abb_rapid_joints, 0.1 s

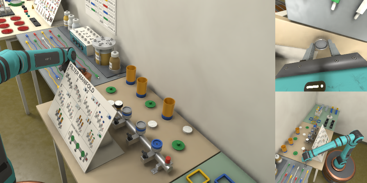R joints 8 -1 113 -13 69 102, 606 -128 25, -6 -20 -98, 96 -26 0, 45. Base. Camera -437 -614 901, 79 12 -61, 19 -98 5
MoveAbsJ [8.5,-0.7,113.3,-12.8,69.3,101.5], vmax, fine, tool0;
g_MoveTo 45.2;
Set_base [0.0,0.0,0.0];

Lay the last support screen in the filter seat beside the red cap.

MoveAbsJ [9.4,0.2,108.1,-12.5,73.3,98.6], vmax, fine, tool0;
g_MoveTo 42.1;
